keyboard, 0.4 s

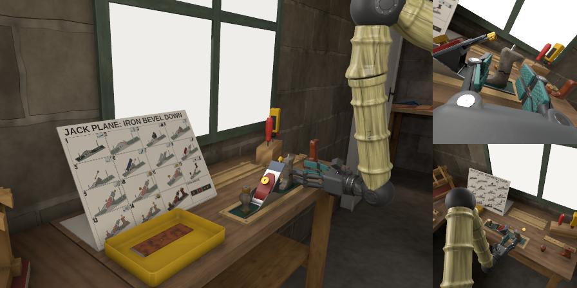R 297 346 980, -69 4 72, 71 -18 68, 59. Base. Camera 426, 1 26 97, 100 -3 0

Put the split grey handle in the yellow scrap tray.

> a2 f4 w7
